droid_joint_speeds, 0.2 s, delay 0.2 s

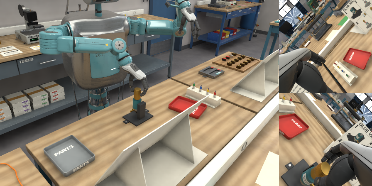R joints 108 28 -99 100 67 -62 59, 554 -53 144, 0 0 -100, 94 35 0, 41, tips 15 19 124, 24 75 125, 7 75 126. L joints 87 59 -28 112 75 -115 37, 449 347 338, 0 0 -100, -100 0 0, 96, tips 15 12 123, 21 -106 124, 4 -106 125. Torso joints 300. Base. Camera 1331 -608 660, -71 52 -48, 57 82 3

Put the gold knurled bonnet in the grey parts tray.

[0.00, 0.00, 0.00, 0.00, 0.00, 0.00, 0.00, 0.69, 0.000, 0.011, 0.000, 0.000, -0.008, 0.000, 0.000, -0.015, 0.000, 0.00, 0.00, 0.00, 0.00, 0.00, 0.00, 0.00, 0.00, 0.000, 0.000, 0.000, 0.000, 0.000, 0.000, 0.000, 0.000, 0.000, 0.000, 0.000, 0.000, 0.00]
